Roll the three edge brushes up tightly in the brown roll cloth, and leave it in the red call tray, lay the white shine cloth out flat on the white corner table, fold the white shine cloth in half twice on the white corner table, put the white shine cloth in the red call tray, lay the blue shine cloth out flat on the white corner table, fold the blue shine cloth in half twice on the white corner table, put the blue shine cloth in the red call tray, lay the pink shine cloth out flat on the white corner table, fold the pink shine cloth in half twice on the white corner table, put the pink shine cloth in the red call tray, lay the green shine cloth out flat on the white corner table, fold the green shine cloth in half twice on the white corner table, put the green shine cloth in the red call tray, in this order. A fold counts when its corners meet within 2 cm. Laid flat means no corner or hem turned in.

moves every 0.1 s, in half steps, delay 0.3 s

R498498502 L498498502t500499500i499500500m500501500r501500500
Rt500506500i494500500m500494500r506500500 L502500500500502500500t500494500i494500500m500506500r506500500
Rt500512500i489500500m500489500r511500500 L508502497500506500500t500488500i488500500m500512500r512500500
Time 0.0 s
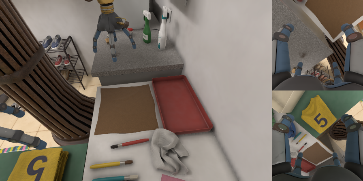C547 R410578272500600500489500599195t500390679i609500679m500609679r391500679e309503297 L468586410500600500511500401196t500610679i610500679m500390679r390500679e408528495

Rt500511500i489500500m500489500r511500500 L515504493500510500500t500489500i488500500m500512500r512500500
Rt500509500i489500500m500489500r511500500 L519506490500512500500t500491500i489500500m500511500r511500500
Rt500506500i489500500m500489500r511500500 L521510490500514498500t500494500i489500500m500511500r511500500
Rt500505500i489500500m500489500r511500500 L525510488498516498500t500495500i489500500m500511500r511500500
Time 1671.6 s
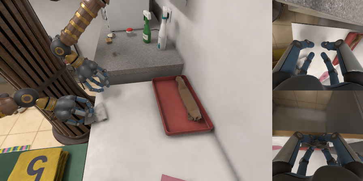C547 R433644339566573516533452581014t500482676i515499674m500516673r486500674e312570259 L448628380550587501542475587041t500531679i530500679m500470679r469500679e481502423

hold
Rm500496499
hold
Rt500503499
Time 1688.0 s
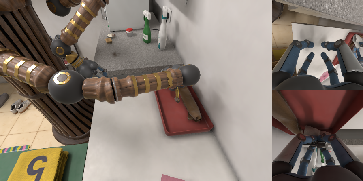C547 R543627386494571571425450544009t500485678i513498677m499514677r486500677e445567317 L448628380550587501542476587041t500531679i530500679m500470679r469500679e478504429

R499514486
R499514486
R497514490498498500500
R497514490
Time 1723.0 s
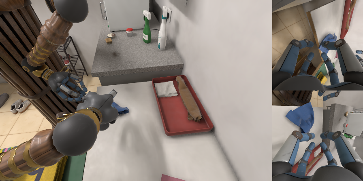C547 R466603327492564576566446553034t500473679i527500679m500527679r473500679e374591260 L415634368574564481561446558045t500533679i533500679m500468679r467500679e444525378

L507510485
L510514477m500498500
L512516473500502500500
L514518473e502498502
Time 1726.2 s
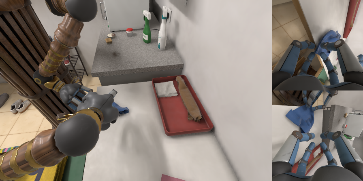C547 R466603327492564576566446553034t500473679i527500679m500527679r473500679e374591260 L430644355574564481562446557022t500522675i519500673m500481673r481500673e451527383

L498498504t500484492i478500488m500521488r521500488
L498498504t500502502i504500503m500496503r496500503
Lt500505503i506500504m500494504r494500504
Lt500500501i498499500m500502500r502499500
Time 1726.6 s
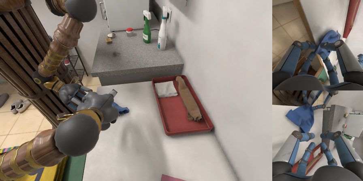C547 R466603327492564576566446553034t500473679i527500679m500527679r473500679e374591260 L430644355574564481562446557022t500522676i519500674m500481674r481500674e450527383

Lt500487493i483500490m500517490r517500490
Lt500485492i480500488m500521488r521500488
Lt500507504i509500505m500491505r490500505
Lt500502502i501499502m501499502r498499502
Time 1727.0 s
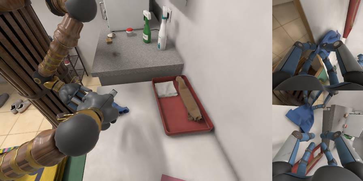C547 R466603327492564576566446553034t500473679i527500679m500527679r473500679e374591260 L429644355574564481562446557018t500520676i516500674m500483674r483500674e450527383

Lt500495498i491499496m501508496r507498497
Lt500491495i487500493m500513493r513499493
Lt500495498i492500496m500508496r508500496
Lt500498500i496500498m500504498r503499499
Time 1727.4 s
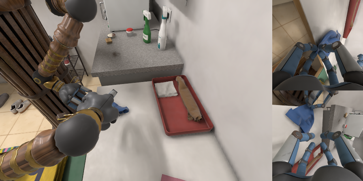C547 R466603327492564576566446553034t500473679i527500679m500527679r473500679e374591260 L430644355574564481562446557016t500519676i516500675m500484675r484501674e450527383

Lt500500501i498500500m500501500r501499500
L498498502t500496498i492500496m500507496r507499497
L498494502t500489493i483500489m500517490r516499490
L498488502t500487492i481500487m500519488r518499488
L498486502
L498482504500498500500
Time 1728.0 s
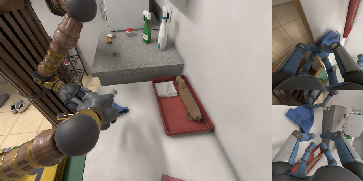C547 R466603327492564576566446553034t500473679i527500679m500527679r473500679e374591260 L429644355574564481562446557009t500515675i513500674m500487674r488501674e450527383

L500478504i481500488
L504474504498498502500
L506470504
L510464505500496504500e512462521
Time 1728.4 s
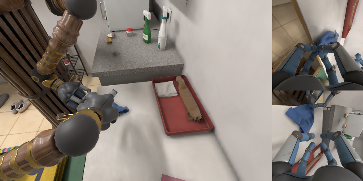C547 R466603327492564576566446553034t500473679i527500679m500527679r473500679e374591260 L429640355574564481561446557007t500514675i512500674m500488674r489502673e451524384

L513462507500496504500
L512460505500496504500
L515462507500496504500e539486541
L515460507500496504500e548498546
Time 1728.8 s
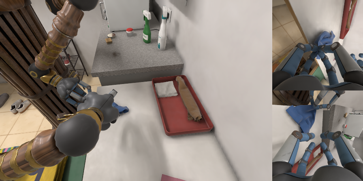C547 R466603327492564576566446553034t500473679i527500679m500527679r473500679e374591260 L432633356573566483562448559007t500514675i512500674m500488674r489502673e454516389

L515462507500496506500e533486541
L513462507498496506500
L513462507498494506500
L513462507500494506500
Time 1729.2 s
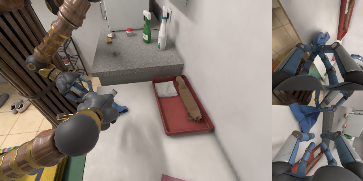C547 R466603327492564576566446553034t500473679i527500679m500527679r473500679e374591260 L435624357570570485562450561007t500514675i512500674m500488674r489502673e462512398

L515460509500494506500e534492547
L517460509499492508500e540504553
L517462509499492508500e534496549
L517460509499494508500e520482545
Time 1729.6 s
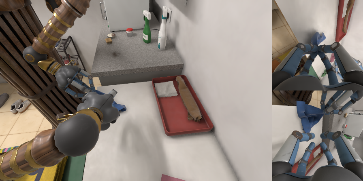C547 R465603327492564576566446553034t500473679i527500679m500527679r473500679e374591260 L438616358567573488562453563007t500514675i512500674m500488674r490502673e467507407

L515460509501494508500r516498490e518478545
L513460509501494508500e526500546
L513462509498494506500e532516546
L513464509498492506500e523506540
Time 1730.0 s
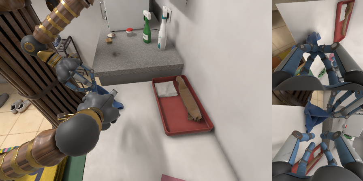C547 R466603327492564576566446553034t500473679i527500679m500527679r473500679e374591260 L442608360563577491561458567007t500514675i512500674m499488674r490502673e472503417

L513462507500492506500
L511458507501494508500
L511456507499494508500
L511456507499494508500
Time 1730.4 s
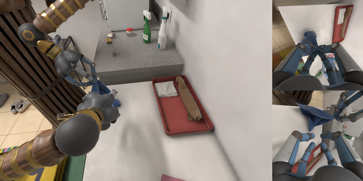C547 R466603327492564576566446553034t500473679i527500679m500527679r473500679e374591260 L444599361559581494560462570007t500514675i513500674m500488674r490502673e477503426

L511458507501492508500
L511458509501492508500
L511460507500494506500e516512529
L509464507500494506500e522528524
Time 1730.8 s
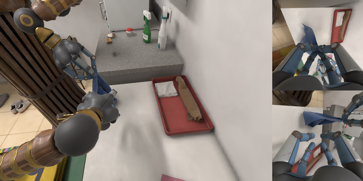C547 R466603327492564576566446553034t500473679i527500679m500527679r473500679e374591260 L447590362553585497559466573007t500514675i513500674m500488674r490502673e479500435

L509468507498494506500
L506474506500496504500
L502478504500496502500
L500484504500498502500
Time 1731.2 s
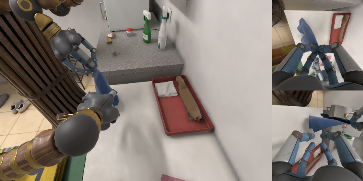C547 R466603327492564576566446553034t500473679i527500679m500527679r473500679e374591260 L449582364549587498557469576007t500514675i513500674m500488674r490502673e482502441

hold
hold
hold
hold
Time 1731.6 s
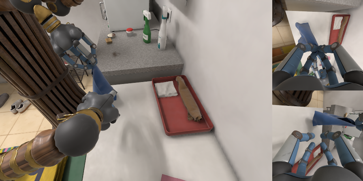C547 R466603327492564576566446553034t500473679i527500679m500527679r473500679e374591260 L450579364547588499557470577007t500514675i513500674m500488674r490502673e482501443

hold
hold
hold
hold
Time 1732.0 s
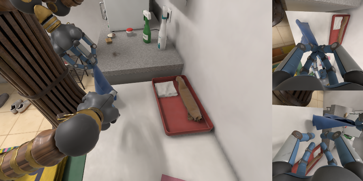C547 R466603327492564576566446553034t500473679i527500679m500527679r473500679e374591260 L450579364547588500557470577007t500514675i513500674m500488674r490502673e482501443

hold
hold
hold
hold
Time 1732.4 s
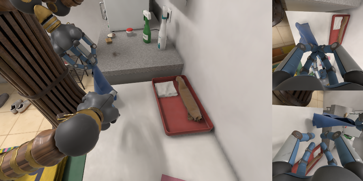C547 R466603327492564576566446553034t500473679i527500679m500527679r473500679e374591260 L450579364547588500557470577007t500514675i513500674m500488674r490502673e482501443

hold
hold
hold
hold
